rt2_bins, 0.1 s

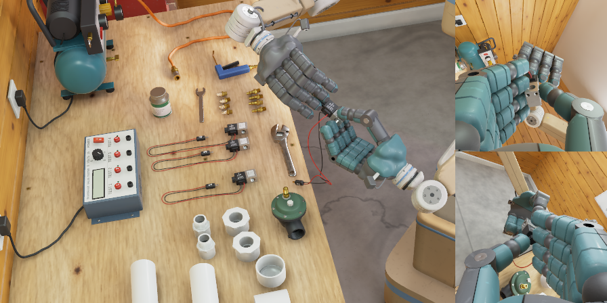R 550 -263 1208, 13 90 -42, 77 18 61, 3, tips 0 -16 179, 43 13 182, 14 13 182, -14 13 182, -43 13 182. L 564 -193 1172, -3 -90 43, -24 42 87, 12, tips 0 24 179, 43 -14 183, 14 -14 183, -14 -14 183, -43 -14 183. Camera 1690 514 2359, -52 -51 -69, -61 78 -11

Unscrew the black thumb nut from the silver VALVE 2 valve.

0 129 128 127 124 95 145 250 128 127 129 128 130 128 128 130 128 128 129 129 128 130 128 128 128 128 128 128 128 255 128 128 128 128 128 128 128 127 128 128 128 128 128 128 128
